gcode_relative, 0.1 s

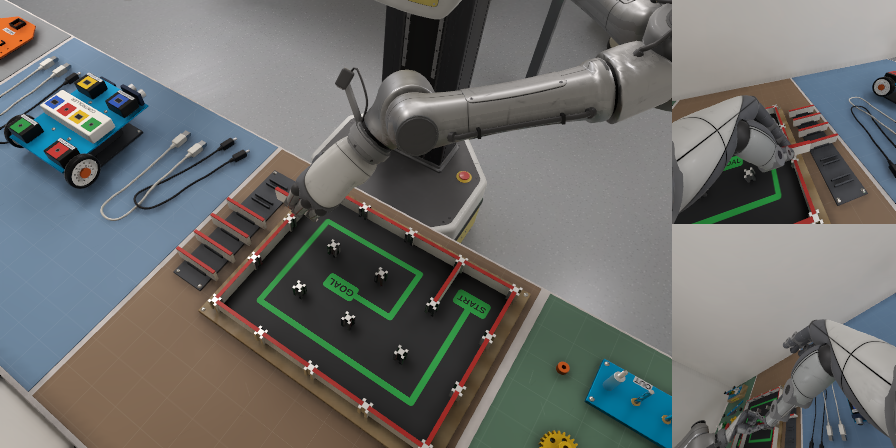R 596 -246 343, 14 97 -19, 98 -17 -10, 104, tips 9 -10 133, 25 112 135, 7 113 135, -11 113 131. L 636 150 88, 3 -49 -87, -100 -1 -3, 0, tips 17 -43 133, 18 -58 135, 7 -48 70, -11 -45 61. Base. Camera 995 495 739, -45 -34 -82, -58 82 -2

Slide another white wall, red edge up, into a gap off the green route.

T2 G91 G1 X2.2 Y22.0 Z0.0 A0.6 B-0.4 C0.4 S0.0
T2 M100 (middle) 0.0 -1.1 -0.4
T2 M100 (ring) 0.0 -1.5 -0.8
